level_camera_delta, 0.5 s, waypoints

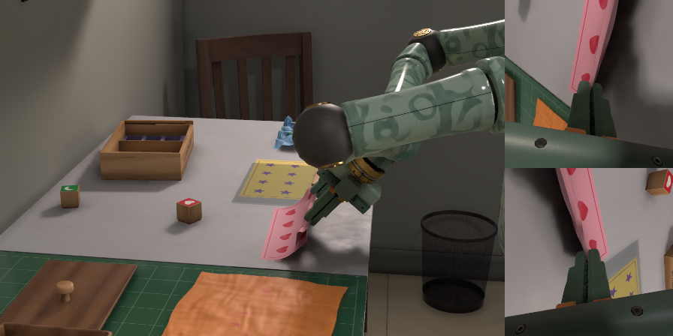R 127 584 1534, -65 75 11, -74 -66 12, 2. L 107 585 1400, -64 76 12, 75 65 -11, 2. Base. Camera 650, 0 33 94, 100 0 0

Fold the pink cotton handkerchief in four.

R530544495501500507503 L530544495502499507503
